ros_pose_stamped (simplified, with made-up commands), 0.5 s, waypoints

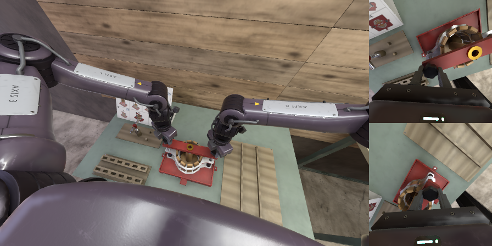R 399 -52 226, 0 0 -100, -77 -63 0, 36. L 400 183 227, 0 0 -100, -45 -90 0, 36. Base. Camera 127 20 800, 56 15 -82, 26 -97 0
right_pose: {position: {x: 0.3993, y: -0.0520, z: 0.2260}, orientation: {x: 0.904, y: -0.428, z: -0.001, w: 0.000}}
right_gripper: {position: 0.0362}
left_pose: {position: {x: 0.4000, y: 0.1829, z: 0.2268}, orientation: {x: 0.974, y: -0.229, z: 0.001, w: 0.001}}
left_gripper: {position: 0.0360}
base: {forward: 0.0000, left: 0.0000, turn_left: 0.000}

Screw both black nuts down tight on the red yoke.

right_pose: {position: {x: 0.4013, y: -0.0528, z: 0.2255}, orientation: {x: 0.574, y: -0.819, z: -0.001, w: 0.000}}
right_gripper: {position: 0.0266}
left_pose: {position: {x: 0.3981, y: 0.1816, z: 0.2262}, orientation: {x: 0.727, y: -0.687, z: 0.001, w: -0.004}}
left_gripper: {position: 0.0000}
